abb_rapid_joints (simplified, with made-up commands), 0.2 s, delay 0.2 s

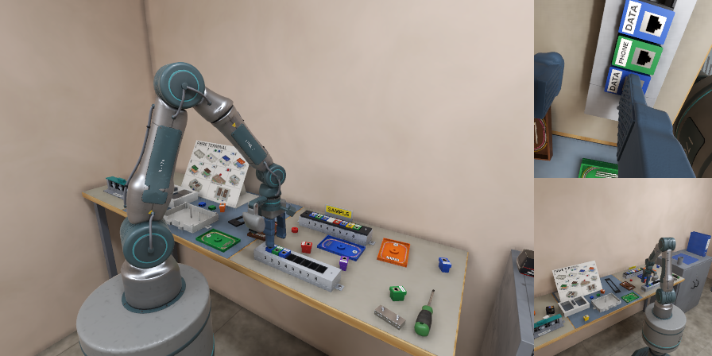R joints 40 12 130 0 38 -112, 324 -251 64, 0 0 -100, -95 30 0, 52. Torso joints 119. Base. Camera -509 -547 597, 89 33 -32, 35 -94 0
MoveAbsJ [40.3,12.2,129.9,-0.4,37.9,-112.5], v10, fine, tool0;
g_MoveTo 51.5;
Set_torso [118.6];
Set_base [0.0,0.0,0.0];

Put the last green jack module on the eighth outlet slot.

MoveAbsJ [41.5,7.3,128.2,-3.2,38.4,-108.1], v200, fine, tool0;
Set_base [0.1,0.0,0.0];
